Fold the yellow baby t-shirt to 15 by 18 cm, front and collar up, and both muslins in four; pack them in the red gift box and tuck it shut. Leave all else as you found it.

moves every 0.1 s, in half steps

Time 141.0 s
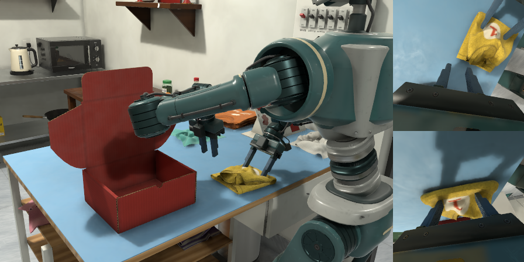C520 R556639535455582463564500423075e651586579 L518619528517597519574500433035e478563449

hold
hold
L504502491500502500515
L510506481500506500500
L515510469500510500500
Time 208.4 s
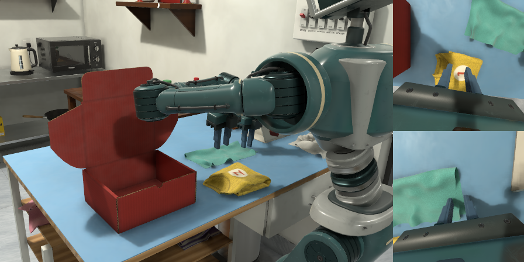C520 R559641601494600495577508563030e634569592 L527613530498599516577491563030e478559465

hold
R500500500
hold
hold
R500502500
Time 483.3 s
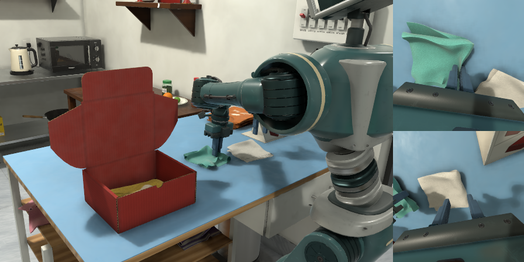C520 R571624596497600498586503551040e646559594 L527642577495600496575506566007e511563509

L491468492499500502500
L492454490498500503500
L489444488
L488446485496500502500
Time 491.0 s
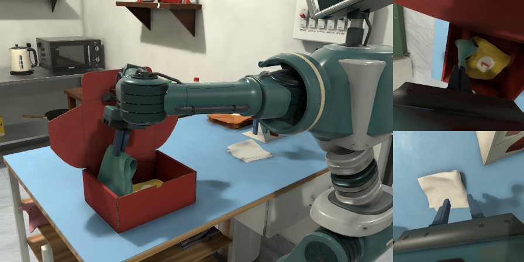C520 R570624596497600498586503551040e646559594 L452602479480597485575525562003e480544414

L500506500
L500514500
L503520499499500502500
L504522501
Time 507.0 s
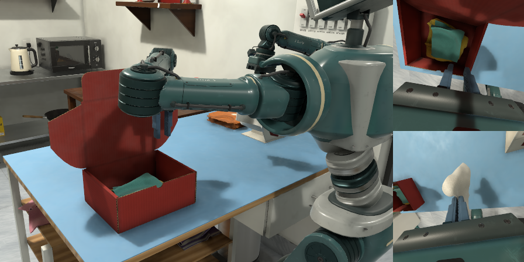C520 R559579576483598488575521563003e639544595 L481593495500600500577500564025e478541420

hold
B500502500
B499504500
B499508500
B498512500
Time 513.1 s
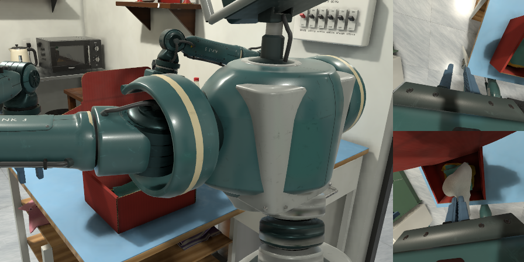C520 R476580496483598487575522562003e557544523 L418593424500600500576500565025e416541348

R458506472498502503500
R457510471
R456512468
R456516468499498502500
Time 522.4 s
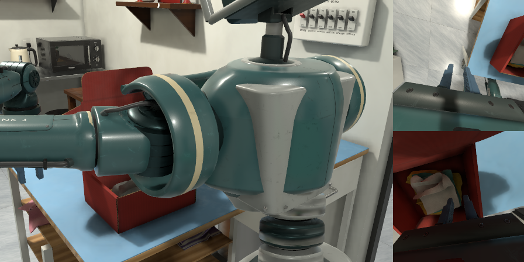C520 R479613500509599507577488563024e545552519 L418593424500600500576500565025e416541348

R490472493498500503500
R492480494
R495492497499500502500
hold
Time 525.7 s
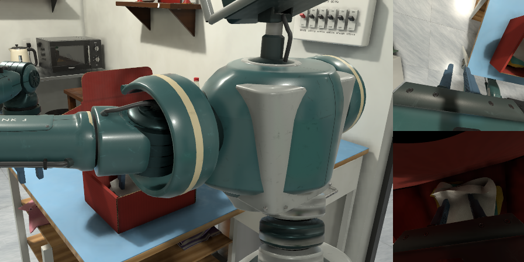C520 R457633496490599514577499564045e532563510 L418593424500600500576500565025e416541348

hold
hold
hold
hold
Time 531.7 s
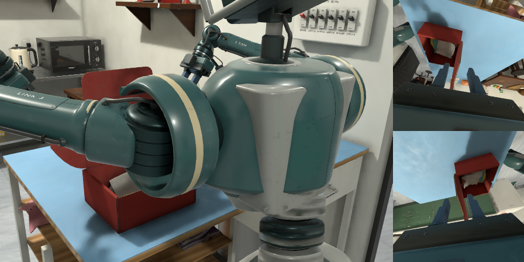C520 R492573543456582463563499423037e579545526 L408573473544582536437500577039e413537384

R492514494 L507514507500500500500
R488520489 L511522509e499500504
R484526487 L514526512
R484530487502500501500 L516528513
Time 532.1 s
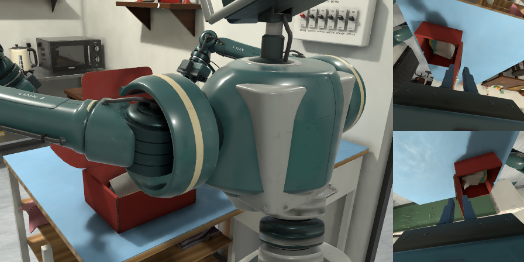C520 R490577541456582463563499423020e578547526 L411577475544582536437500577020e413538385

R484530487 L514530514
R483528486 L514530514
R483530486 L514530512
R483530486 L514528512
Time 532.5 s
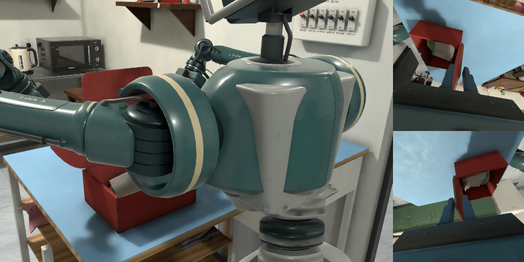C520 R486584537456582464563500423020e577550526 L414584478544582536437500577020e413541386

R484528487 L513528513
R488524489 L512524511
R490516493 L509516508
R496508495 L505508503
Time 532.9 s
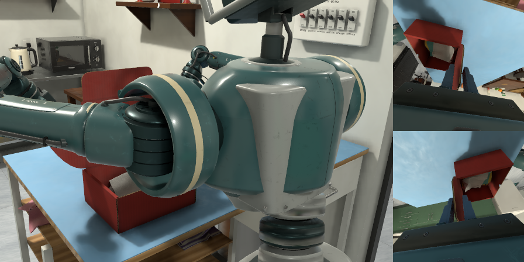C520 R483589535456582464563500423020e576552526 L417589480544582536437500577020e413543388

L500502500
hold
hold
R499500502500498500489 L500500500499500502488
hold
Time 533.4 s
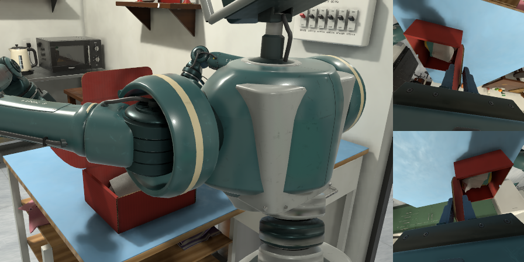C520 R483589535456582464564500423019e576552526 L416589480544582536437500577020e413543388

R500500500500500500500 L500500500500500500500
hold
hold
hold
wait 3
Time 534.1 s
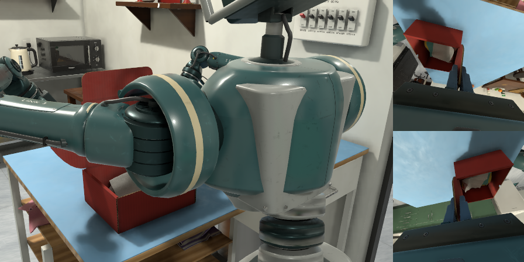C520 R483589535456582464564500423008e576552526 L416589480544582536437500577007e413543388

Le499518502
Le498536503
Re500500500 Le501544503
Le502544504
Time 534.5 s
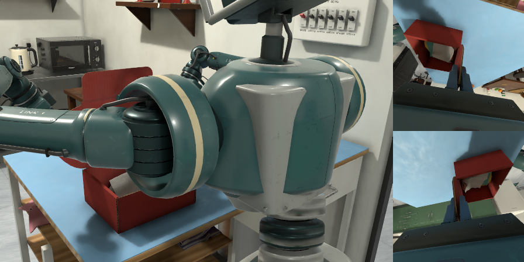C520 R483589535456582464564500423008e576552526 L416589480544582536436500577007e413549388

L502500501e504542505
R500500500 Le504536508
Le506538509
Le508540513
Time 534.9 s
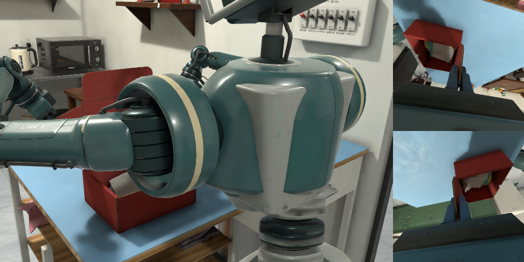C520 R483589535456582464564500423008e576552526 L417589480544582536437500577007e414558390

Le510540514
Le512540515
Le512538518
R501500498500502500500 L500500500500498500500e512532515
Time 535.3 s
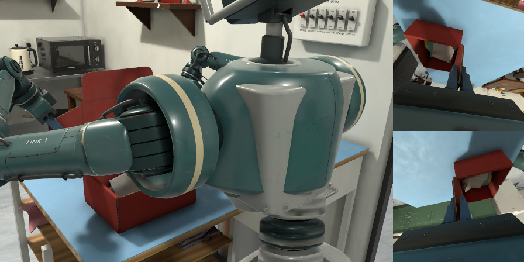C520 R483589535456582464564500423008e576552526 L416589480544582537436500577007e416567393

R501498498500506500500 L501500498500494500500e506520502
R502498497500512500500 L505500496500488500500
R506498494500520500500 L506500494499480502500
R508500491500524500500 L509498494500476500500
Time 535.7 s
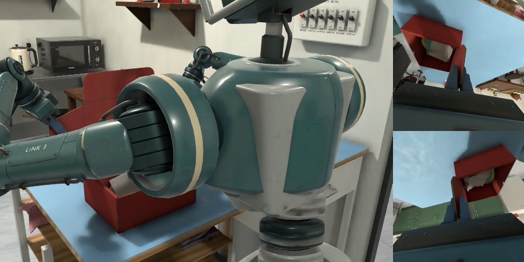C520 R484589534452582469554500416008e579552526 L417589479539582541428500569007e416570391

R507500490500524500500e533492498 L510498492500476500500
R505500489500524500500e530488498 L510500492500476500500
R504498491500524500500 L510500492502476501500
R504498491499526502500 L509500494500474500500
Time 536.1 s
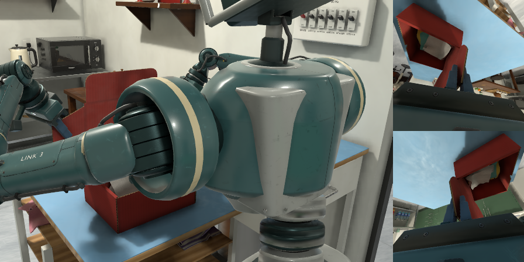C520 R485589532447582479537500407009e586550525 L420589478531582548416500554008e416573384

R502496489499526502497 L511500495500474500500
R503498488500524500500 L512500496502476501500
R502500487500524500500 L512500496503476499500
R502500489500526500503 L512502496500474500500
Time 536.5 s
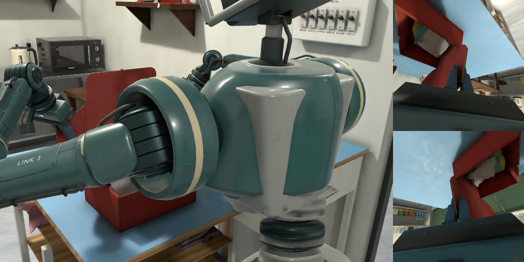C520 R486589529444582489519500402005e590549525 L422588477521582553407500537008e416574379

R501498488500526500500 L512500496500474500500
R501500488500524500500 L513500499502476501500e508516498
R501500488500524500497 L513498502501478503500e534568532
R501500488500522500500 L513498502499480502500e566610570
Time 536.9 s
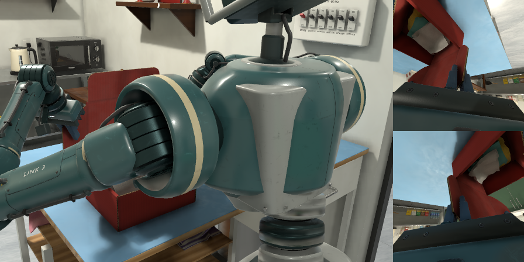C520 R486588527443582500501500400006e592547524 L425588476511582556402499521008e419581381

R499502490500522500500 L510502499500476500500e581610580
R498500489500524500503 L508504498500474500500e583586574
R498500489499522502500 L508504498500478500500e568556560
R498500492499516502500 L507502500500484500500e549532542
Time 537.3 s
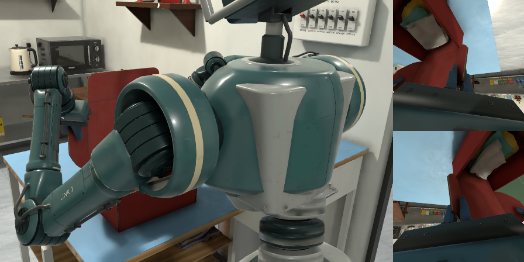C520 R486589525443582510484501401008e592546524 L427588476502582558400500504008e435599396

R499500494498508499497 L504502501499490502500
hold
hold
R501500503500502500503
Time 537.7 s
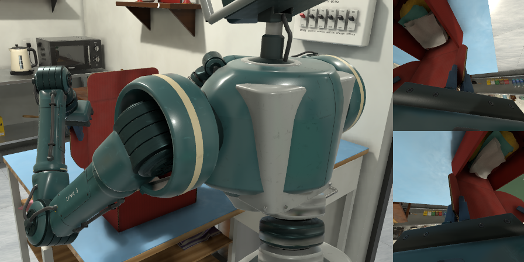C520 R486589524444582510483500402005e591546524 L427589476500582557400499501008e438601398

L501500498
hold
hold
hold
L500500500500498500540
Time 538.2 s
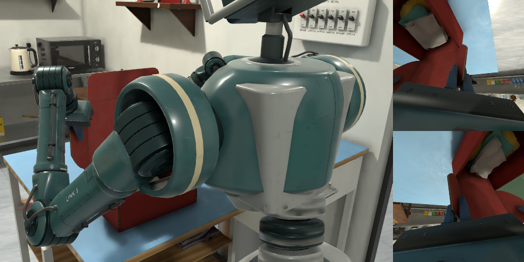C520 R486589524444582510482500402007e591546524 L427589476500582557400499501008e438601398

L500500500500498500540
L500500500500500500540
L500500500500500500540
hold
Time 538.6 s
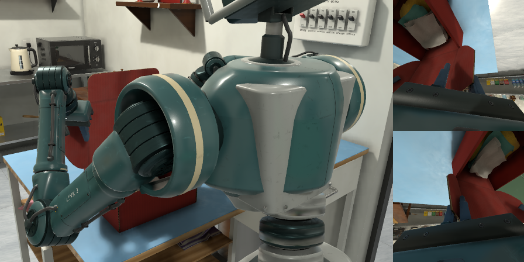C520 R486589524444582510482500402008e591546524 L427589476500582557400500501044e438601398

hold
hold
hold
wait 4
R500498500502500501497
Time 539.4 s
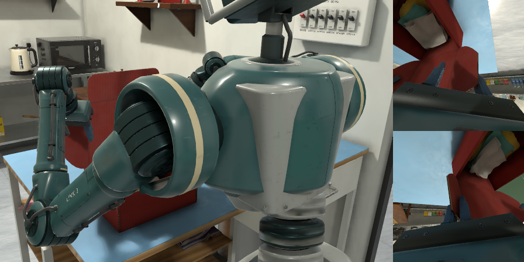C520 R486589524444582510482500402007e591546524 L427589476500582557400500501062e438601398

hold
hold
R500500500
hold
hold
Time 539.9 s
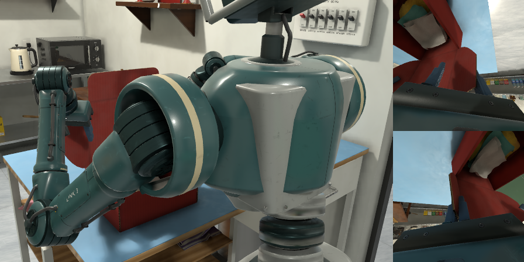C520 R486589524444582511482501402004e591546524 L427589476500582557400500501062e438601398

R500500500499502502506
hold
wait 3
R501500498499504502500 L504500498500504500500
R501500496498508499500 L506498494503508499500
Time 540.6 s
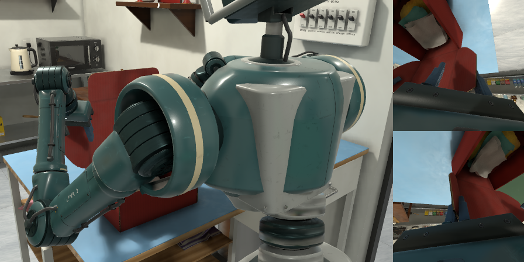C520 R486589524444582512480500402004e591546524 L428589475501582557400500503062e438601398

R500500493498514499500 L507498493506512499500
R499500490498518499500 L508498491506514499500
R498500489498518499500 L511500491506516499500
R497500491498518499500 L511500491506516499500
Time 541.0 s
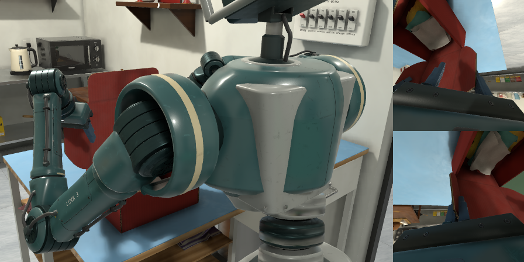C520 R486589522447583518468500405004e589546525 L430588473509579561401500514062e439603396

R497500491498518499500 L511500491506516499500
R497500493498518499500 L510500492507518497500
R497502493498516499500 L512500493507518497500
R497502493498516499500 L512502493506516499500e497504483
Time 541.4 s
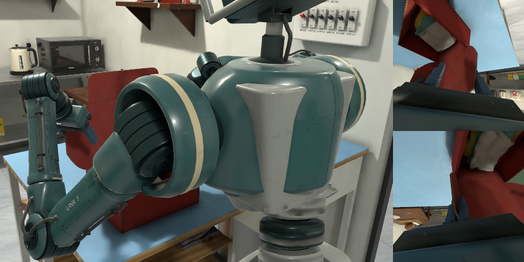C520 R485589521450583525456500410003e586545525 L432588472518576563404500527062e439604394

R496502492497516498500 L512502493507516500500e488498475
R496502492497514498500 L512500496507518497500e493500478
R496502492497514498500 L512500496508518496500e499502487
R496502492497516498500 L512500496508518496500e495500482
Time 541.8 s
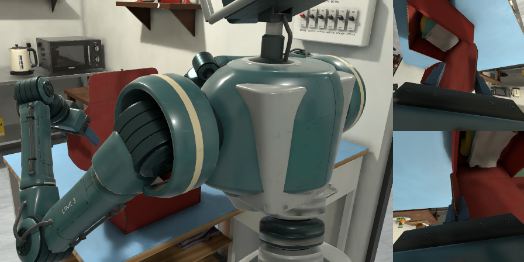C520 R485589519454584529446500416003e582544526 L434588470527571564408500539062e438604389

R496502492498516499500 L514502497508518496500e488496478
R494500494498514499500 L513502499508516496500e492498483
R494500494497516498500 L513500499508516496500
R496500492497518498506 L514500500508516496500
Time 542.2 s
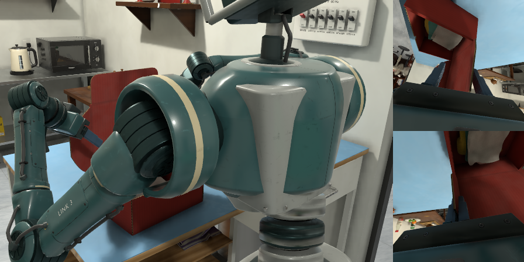C520 R484589518460585534436500423003e576544526 L437588470537567565413500550062e437604386

R494502491498518499500 L516500501508516496500
R494502491497516501500 L515502503509518494500
R493502493496518499500 L514502504506516494500
R491502492497518498500 L513500506505514496500e497496498
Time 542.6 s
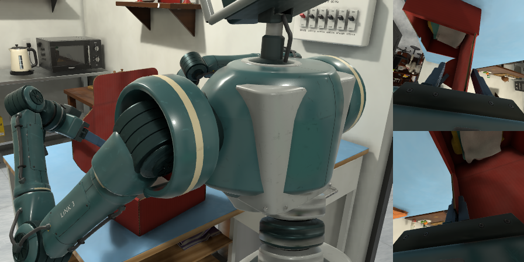C520 R483589517465585538427500432003e571543525 L440588470546562564419500559062e438605386

R491502492497516498500 L514500507505514496500e492492494
R493502493496516499500 L513502506505514496500e492494497
R494502494497514498500 L511502505503510495500e496498502
R495502497498510499500 L508500506502508497500
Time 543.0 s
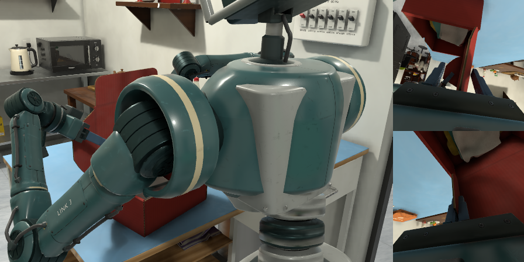C520 R481589515471586541419500442003e565543525 L442588471553558561424500565062e436604385

L507500504
R497502498
L505502503
hold
L503502502
L501498498
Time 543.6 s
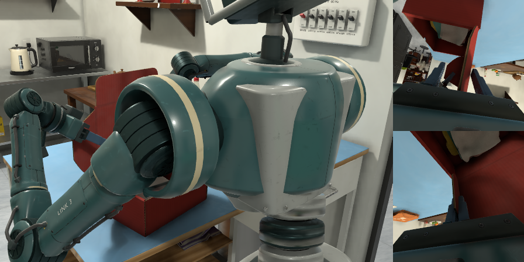C520 R481589515472586542417500444003e564543525 L442588471555557561426500567062e436604386

L496492492
L485482483
R500502500498500499500 L473474472e476478479
L463464461e464466464
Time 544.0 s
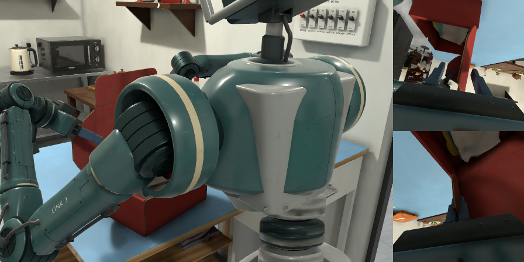C520 R481589515471586541418500443003e564543525 L439584468555557561426500567061e433601383

L458458455e459458456
L457454452e461456455
L459456453e465454455
L468466465e472460462
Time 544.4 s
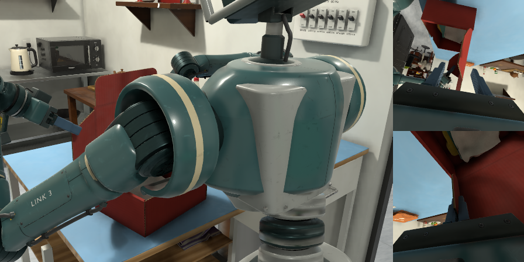C520 R481589515471586541418500443003e564543525 L430575457555558561426500567061e425592374

L478478478505504503500e484474477
L488490489524526525500
L495498497543548550500
L500500500554556560500e497494493
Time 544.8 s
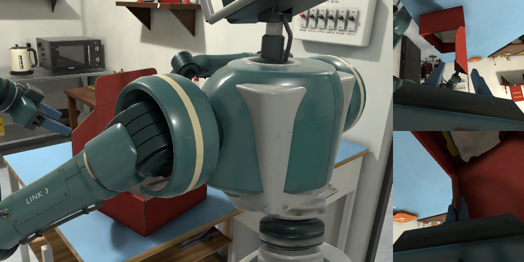C520 R481589515471586541418500443003e564543525 L427572454555557561449466579062e423589371

L500500500556558561500
L500502500555560563500
L502502501555560563500
L499500502556560561500e497496493
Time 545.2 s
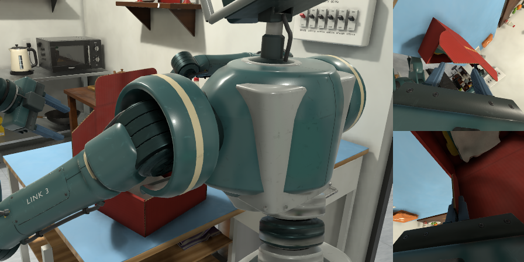C520 R481589515471586541418500443003e564543525 L427572454555558560502427568062e423589371

L500500500556560561500
L500500500556558561500
L502500501556558561500
L499500502556560564500e498496496
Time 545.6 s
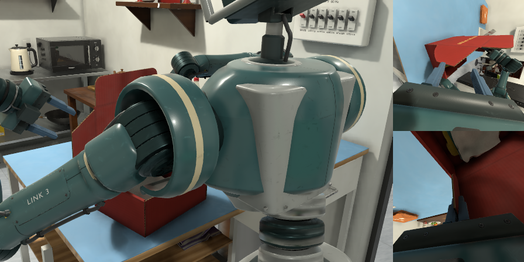C520 R481589515471586541418500443003e564543525 L427572455555557561565425511062e423589372

L498500499556560564500e493488488
L498500499556560561500
L500500500556558561500
L501500503556558561500e502504504
